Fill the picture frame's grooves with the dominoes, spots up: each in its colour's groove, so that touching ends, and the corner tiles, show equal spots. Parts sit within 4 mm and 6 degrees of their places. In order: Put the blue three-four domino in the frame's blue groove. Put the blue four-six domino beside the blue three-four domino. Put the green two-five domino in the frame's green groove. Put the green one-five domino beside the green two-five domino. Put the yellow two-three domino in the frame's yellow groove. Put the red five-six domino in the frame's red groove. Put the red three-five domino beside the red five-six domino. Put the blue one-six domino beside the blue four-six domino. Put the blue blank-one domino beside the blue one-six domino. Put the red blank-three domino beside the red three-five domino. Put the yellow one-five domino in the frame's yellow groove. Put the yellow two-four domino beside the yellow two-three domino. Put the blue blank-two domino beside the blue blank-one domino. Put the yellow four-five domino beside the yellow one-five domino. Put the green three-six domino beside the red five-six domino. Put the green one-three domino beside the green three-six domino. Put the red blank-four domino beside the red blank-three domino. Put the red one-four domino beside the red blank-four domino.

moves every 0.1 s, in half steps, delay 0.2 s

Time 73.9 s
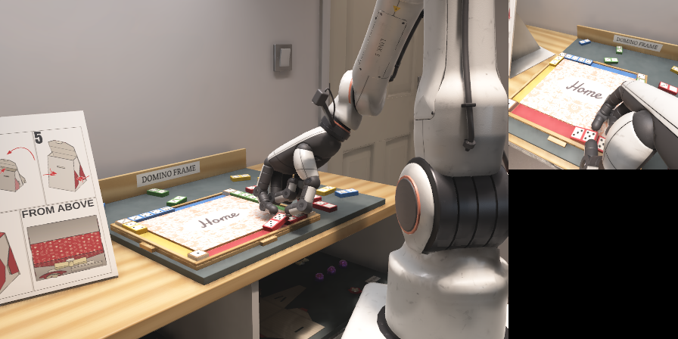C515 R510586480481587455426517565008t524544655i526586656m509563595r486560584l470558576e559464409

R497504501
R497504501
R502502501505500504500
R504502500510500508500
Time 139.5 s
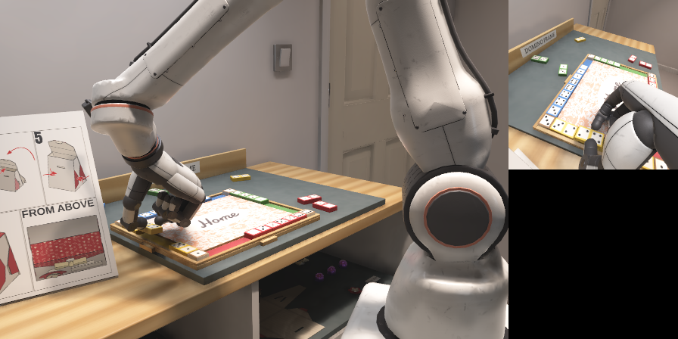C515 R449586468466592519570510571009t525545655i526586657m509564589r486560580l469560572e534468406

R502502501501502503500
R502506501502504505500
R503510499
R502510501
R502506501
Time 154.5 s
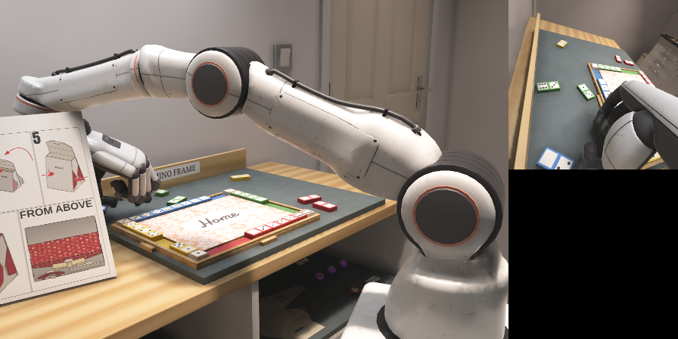C515 R426589508496598520598500519017t524540655i524593657m509562605r486557594l470556585e488516437

hold
R503500499
R506494502
R514488514
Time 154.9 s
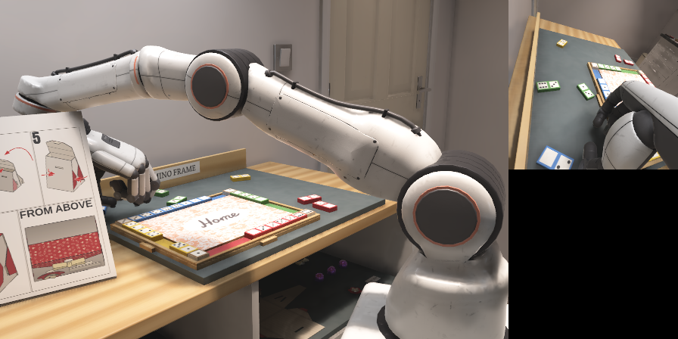C515 R426589508496598519598500519017t524540655i524593657m509562605r486557594l470556585e488517437

R529482532500498500500
R546484555500496500500
R560488574502492501500
R570496588503484503500
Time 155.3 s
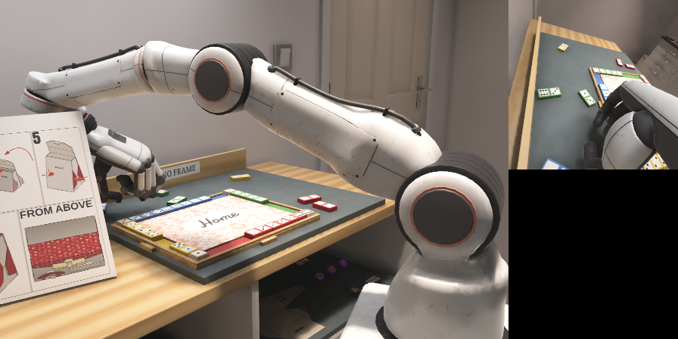C515 R430586513496598519598500520017t524540655i524593657m509562605r486557594l470556585e490515438

R567496589504472506500
R545496568504458506500
R515496535505444508500
R474496495507434511500
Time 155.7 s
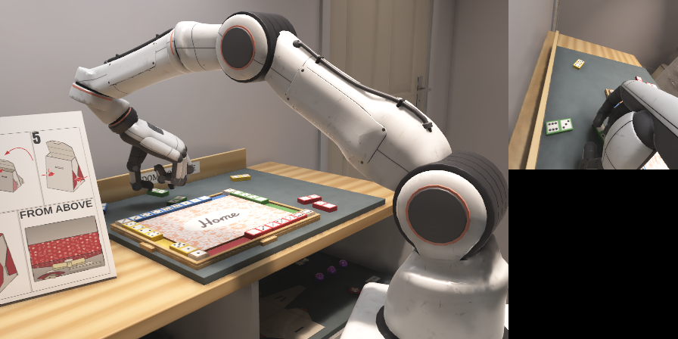C515 R443586532491598519593502536017t524540655i524594657m509562605r486557594l470556585e500504442

R442496461505426515500
R417498437503426514500
R409498428501430513500
R410498426499434515500
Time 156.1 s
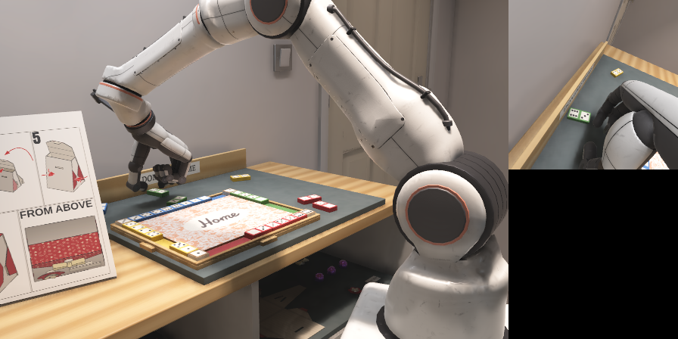C515 R435586529474596512563508577017t524540655i524593657m509562605r486557594l470556585e511488436

R417498431497438514500
R437502447498452510500
R453508459499464508500
R474510478498480506500
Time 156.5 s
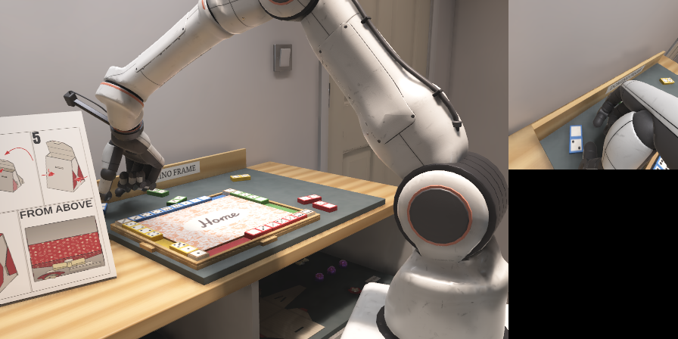C515 R416586514464593496520512597017t524540655i524593657m509562605r486557594l470556585e515482430

R489510490
R498506495499498504500
R501502496499498502500
hold
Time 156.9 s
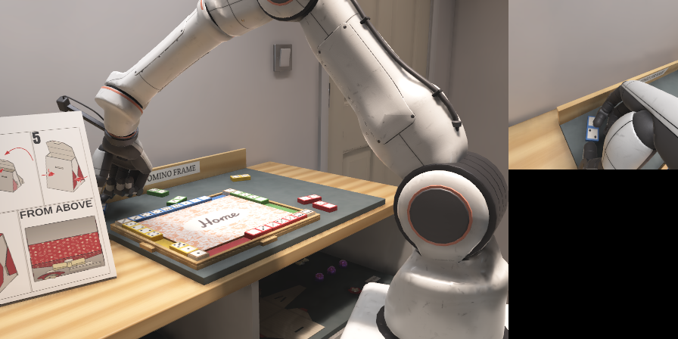C515 R410589509463592490508513599017t524540655i524593657m509562605r486557594l470556585e515482430

hold
hold
hold
R499498497
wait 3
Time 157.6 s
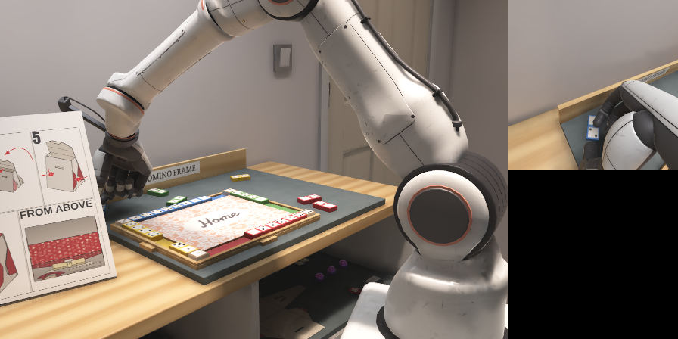C515 R410589509462592490507514599017t524540655i524593657m509562605r486557594l470556585e515482430

R502500501
R504504501
R504508501
R502508501
R503506499
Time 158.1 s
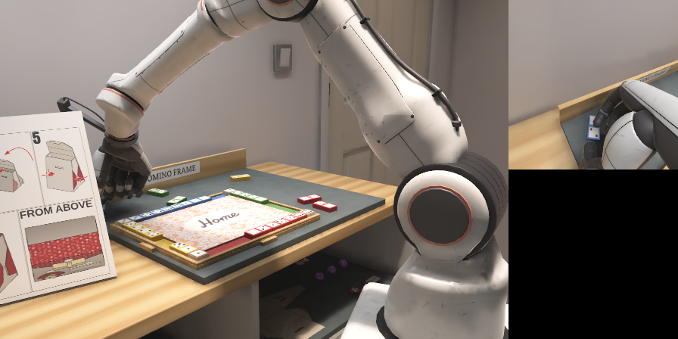C515 R410589509462592490507514599017t524540655i524593657m509562605r486557594l470556585e515483430

R503506497
R508506496
R515504493
R528504487i499502501
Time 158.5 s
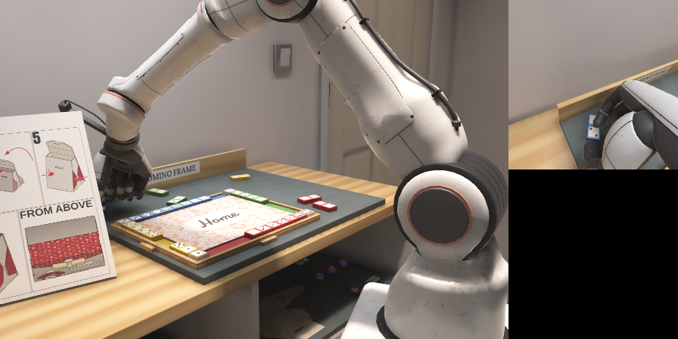C515 R410590509462592490507513599016t524540655i524593656m509562605r486557594l470556585e514483430

R539504482
R544504480
R546500481
R545498483
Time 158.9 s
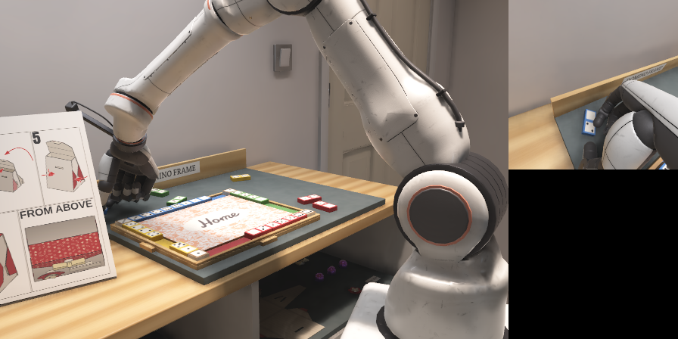C515 R416591507462592490507513599016t524540655i524593656m509562605r486557594l470556585e518480428

R540498485i500499500
R530500488498502499500
R518496492
R510492495
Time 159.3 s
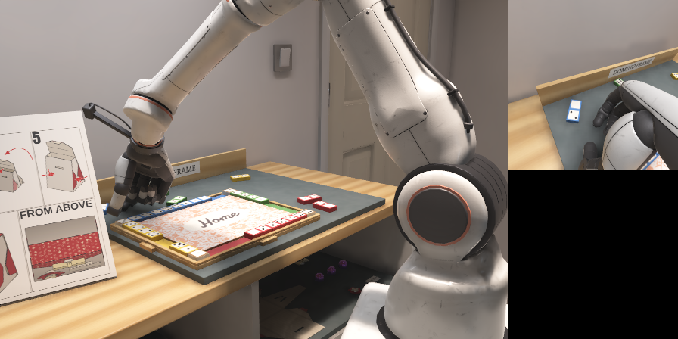C515 R425591504462592490507513599017t524540655i524594657m509562605r486557594l470556585e524476425

R505488498
R503486499
R504484501500502500500
R515480512500510500500
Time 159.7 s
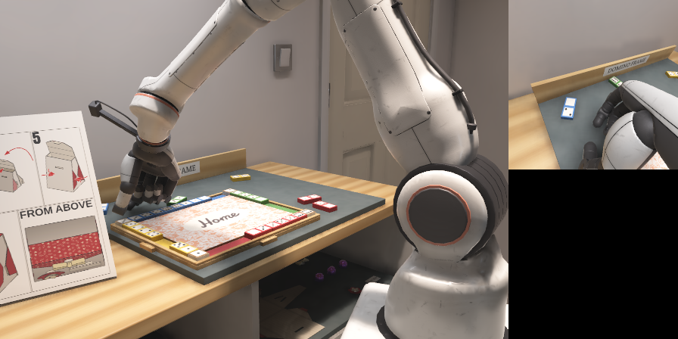C515 R427590503462592490508514599017t524539655i524593657m509562605r486557594l470556585e526474424

R527476525501522496500
R545480545503540492500
R562490562503556491500
R574496577502566488500
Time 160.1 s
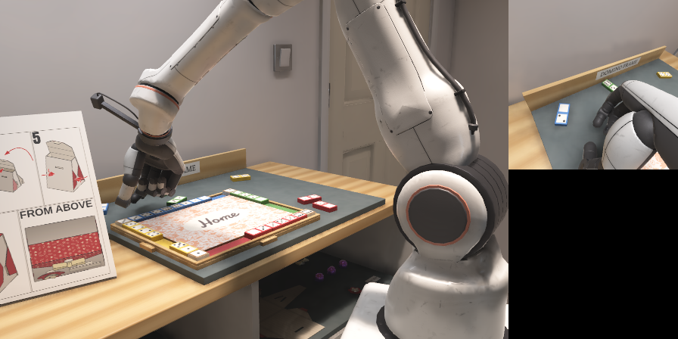C515 R430586506462592494516514598017t524539655i524593657m509562605r486557594l470556585e527473423

R576498582501572485500
R570500577499578485500
R552500560497578484500
R517500528497570484500
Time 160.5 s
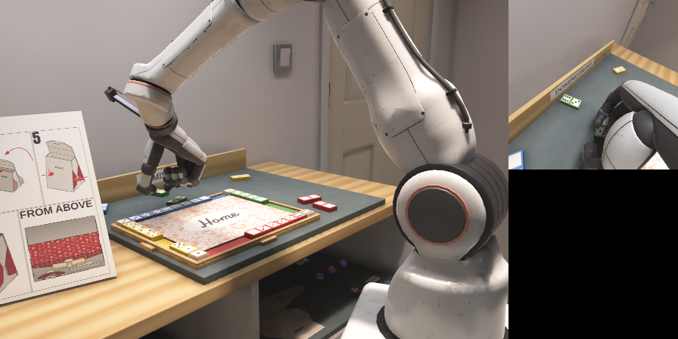C515 R445585522471595511560509579017t524540655i524593657m509562605r486557594l470556585e522478428

R484502496497562486500
R448502457495550490500
R423502431496536494500
R413502419497524497500
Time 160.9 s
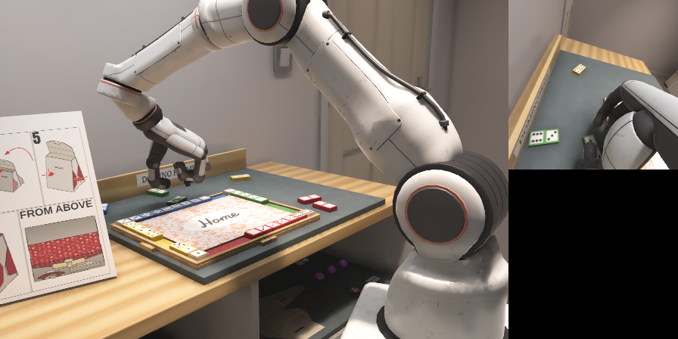C515 R451584530489597520593503537017t524540655i524593657m509562605r486557594l470556585e508493439

R418506421497514497500
R434512435
R453520453
R476520474499500502500
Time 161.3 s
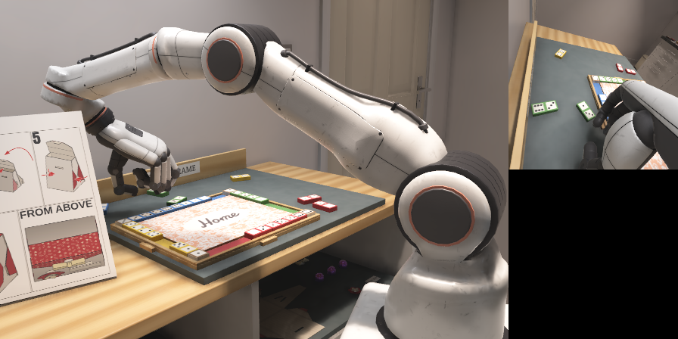C515 R434585514497598519598500518017t524540655i524593657m509562605r486557594l470556585e493510439

R489516490
R498510499
R501506498
hold
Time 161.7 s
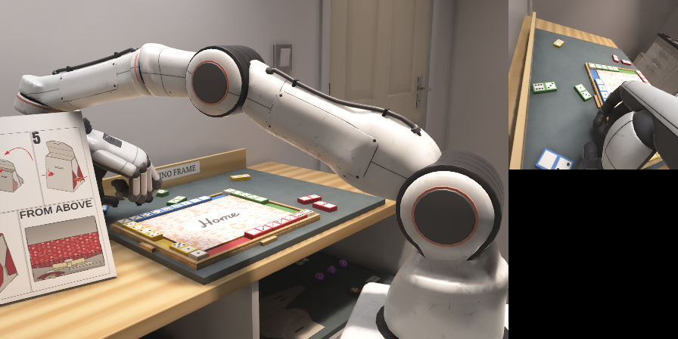C515 R427588508497598519599500517017t524540655i524593657m509562605r486557594l470556585e489516437

hold
R503496499
R506490502
R514484514
R525478531
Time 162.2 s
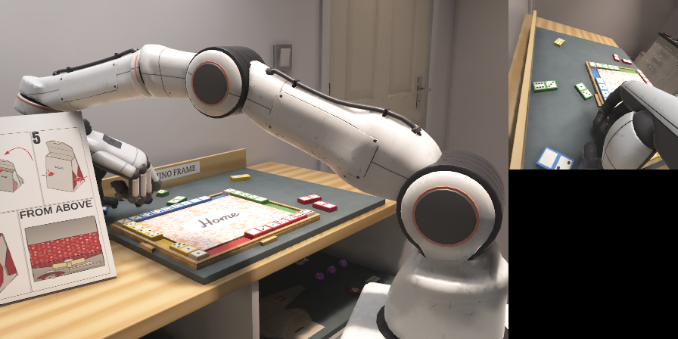C515 R427589507496598519599500517017t524540655i524593657m509562605r486557594l470556585e489516437

R544482553500496500500
R559490571502492501500
R568494587503484503500
R567496591505474504500
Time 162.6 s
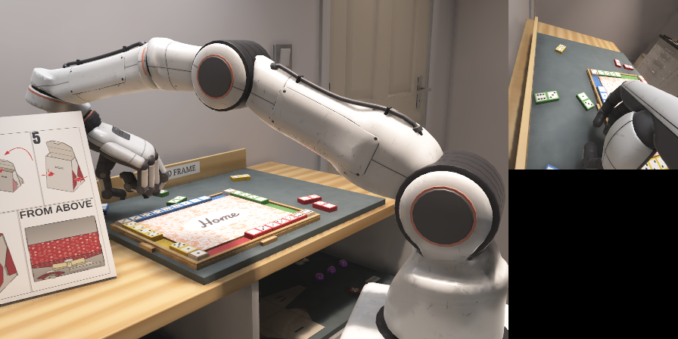C515 R432585514496598518598500518017t524540655i524593657m509562605r486557594l470556585e492512439

R546496571506460507500
R512496536505446508500
R470496493507436511500
R438498460507430515500
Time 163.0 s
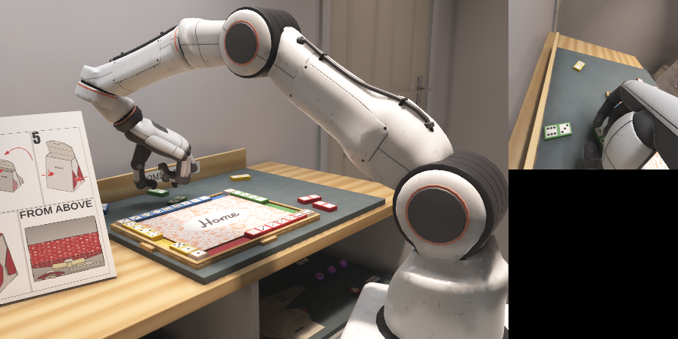C515 R444585533490598519593503538017t524540655i524593657m509562605r486557594l470556585e503500442

R417496437505430515500
R408496425503432514500
R410498426499438515500
R417500431497444514500
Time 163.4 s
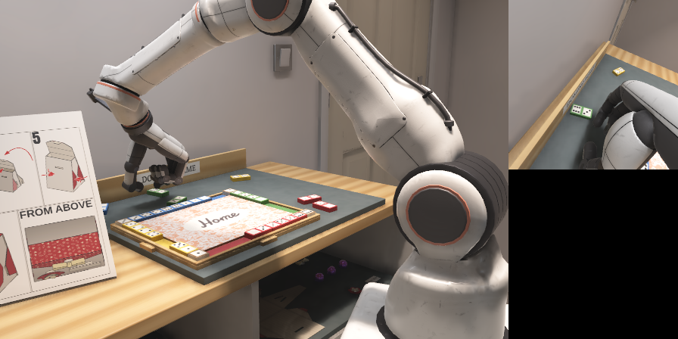C515 R432585527473595512562508578017t524540655i524593657m509562605r486557594l470556585e512486433

R435502446498454512500
R454506462499468508500
R476510478498482506500
R489510490499492504500
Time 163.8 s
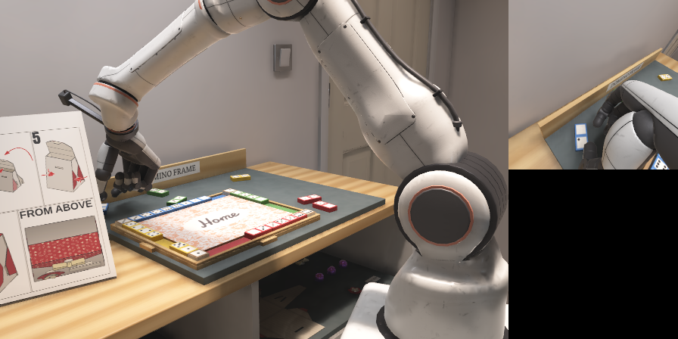C515 R414586512463593497525513596017t524540655i524593657m509562605r486557594l470556585e514482429

R497506497
hold
hold
hold
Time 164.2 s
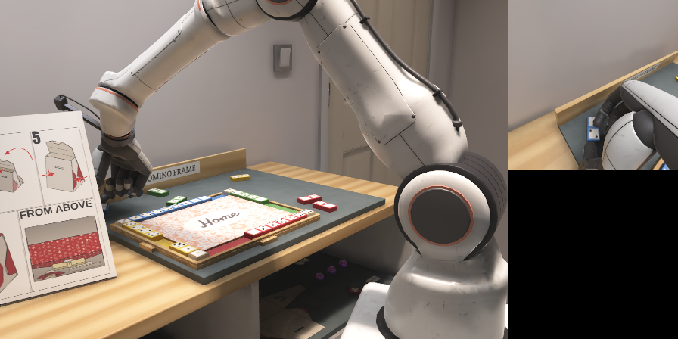C515 R411588509461592493516514598017t524540655i524593657m509562605r486557594l470556585e514482429

R503504499
R503510499
R503512499
R500510500
R500506500
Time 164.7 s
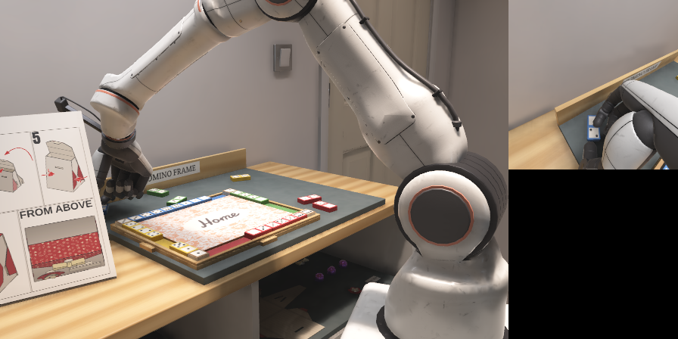C515 R411589509461592493516514598017t524540655i524593657m509562605r486557594l470556585e514483429

R503506499i500501500
R508506496498500499500
R516506497
R530504498
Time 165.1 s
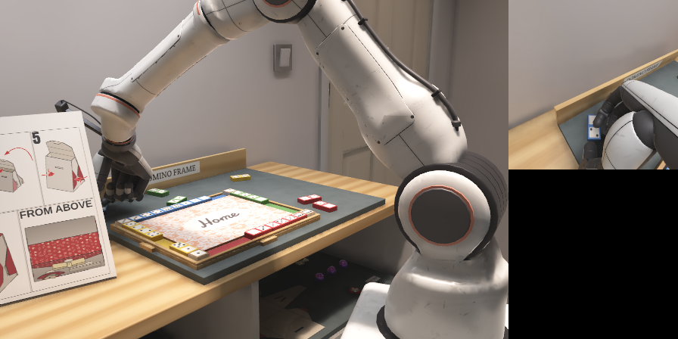C515 R411590509461592494516513598016t524540655i525592656m509562605r486557594l470556585e513483429

R541504498i499502502
R549504499
R549500499
R547498500
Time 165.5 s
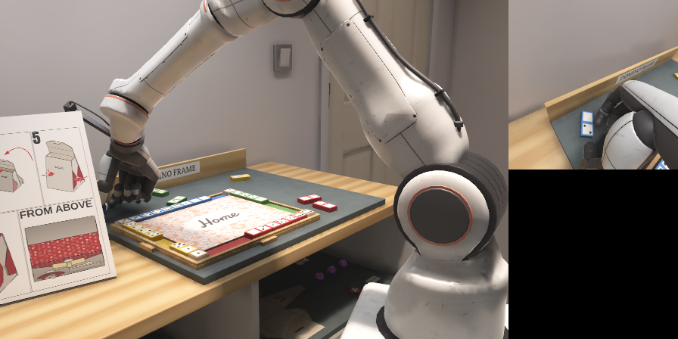C515 R416591509461592493516514598016t524540655i524593656m509562605r486557594l470556585e516481429

R542498501i500499500
R532498499
R522498498
R511494500
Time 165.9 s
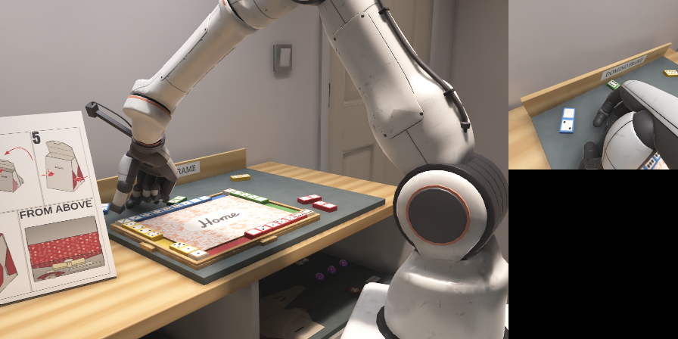C515 R426592509461592493516514598017t524540655i524594657m509562605r486557594l470556585e522477427

R504488500
R503484499
R504482501500502500500
R515480512503510499500
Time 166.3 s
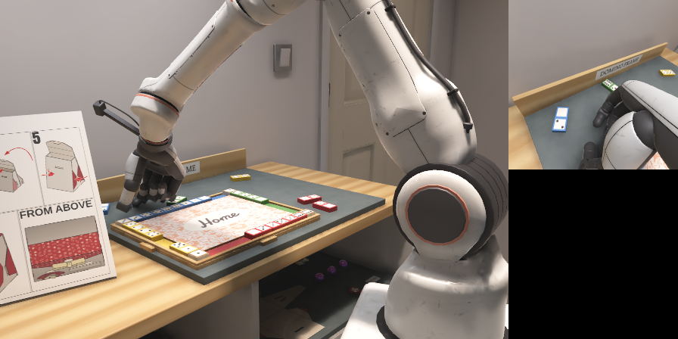C515 R429591509461592493516514598017t524539655i524594657m509562605r486557594l470556585e524476426

R527478525501522496500
R545482545503536492500
R562488562502550490500
R575494575500562487500
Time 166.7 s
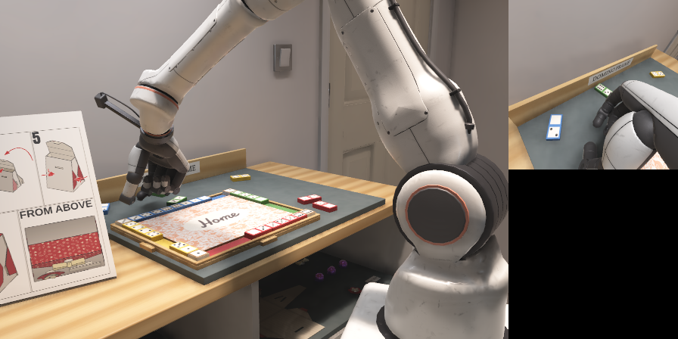C515 R432587512462592497524513596017t524539655i524594657m509562605r486557594l470556585e525475426

R576496582501570485500
R568498576499574485500
R552500560497572484500
R519502528495566485500
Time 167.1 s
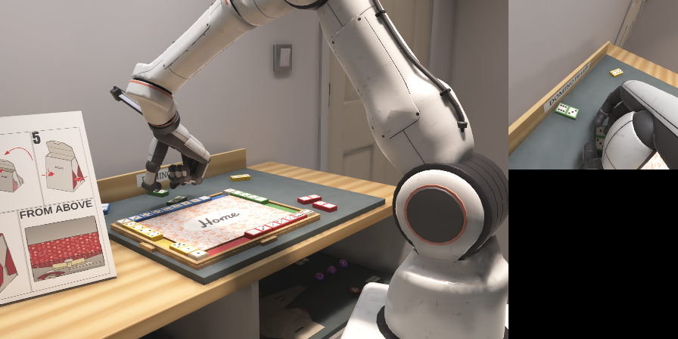C515 R447585529472595513564509576017t524540655i524594657m509562605r486557594l470556585e520480432

R485502494496558488500
R448500457497544490500
R422502428496534492500
R415504419498522495500
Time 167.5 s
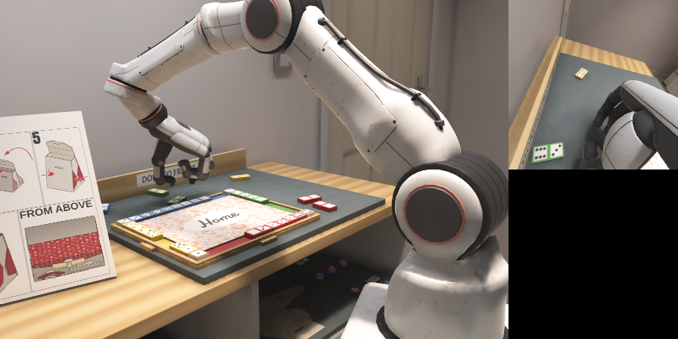C515 R453585536489598519593503536017t524540655i524594657m509562605r486557594l470556585e508496443

R418506423497512497500
R434512435
R452520452499502502500
R476522474499500502500
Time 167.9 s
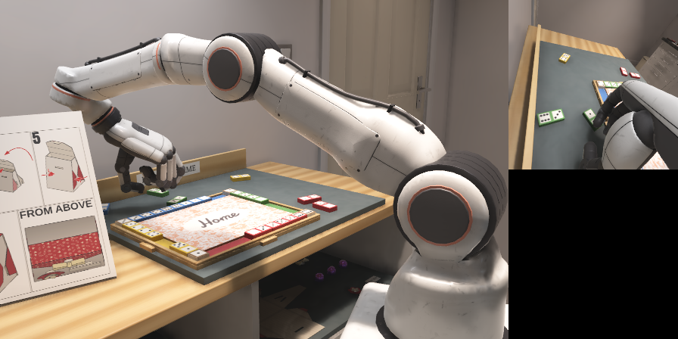C515 R436585521497598519598499518017t524540655i524594657m509562605r486557594l470556585e493513442

R492516488
R499508497
hold
hold
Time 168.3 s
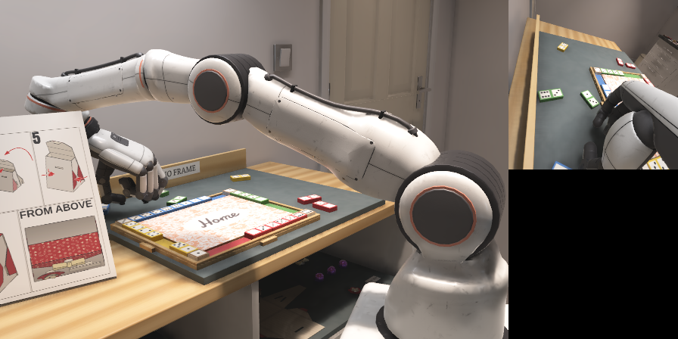C515 R429589514497598519599499517017t524540655i524594657m509562605r486557594l470556585e489518440

hold
R503496499i500499499
R504490495498500499500t501503499i501496498m500500499r500500499l500500499
R508476484492500499500t500502500i500497500m499500500r499500500
R512462474484500498500t500501500i500499500
